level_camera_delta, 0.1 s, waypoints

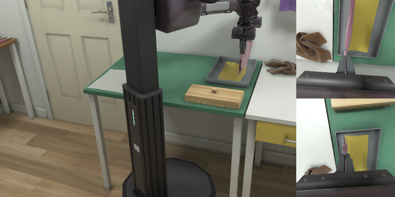R 436 687 1660, 1 100 0, -92 1 40, 2. L 514 685 1830, 1 100 -1, -92 1 40, 2. Base. Camera 862, -3 49 87, 100 7 0

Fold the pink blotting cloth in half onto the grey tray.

R499510499498500495502 L499510500498500495498 B500500500
